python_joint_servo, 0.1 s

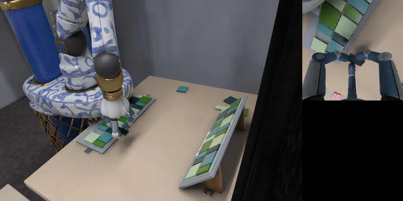R joints -8 27 -32 141 31 25 -54, 303 -98 50, -10 2 -99, 99 5 -10, 20, tips 0 -18 131, 17 7 133, -17 7 132. Torso joints 596. Base. Camera 732 -472 523, -50 67 -55, 84 53 -12
arm.servo_j([-0.147, 0.464, -0.558, 2.468, 0.550, 0.434, -0.939])
arm.gripper.move(0.020)
arm.move_thumb(0.000, -0.018, 0.131)
arm.move_index(0.017, 0.007, 0.133)
arm.move_middle(-0.017, 0.007, 0.132)
torso.move(0.596)
base.move(0.000, 0.000, 0.000)

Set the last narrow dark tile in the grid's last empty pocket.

arm.servo_j([-0.122, 0.473, -0.563, 2.477, 0.557, 0.419, -0.942])
arm.gripper.move(0.006)
arm.move_thumb(0.000, -0.017, 0.130)
arm.move_index(0.010, 0.006, 0.129)
arm.move_middle(-0.010, 0.006, 0.128)
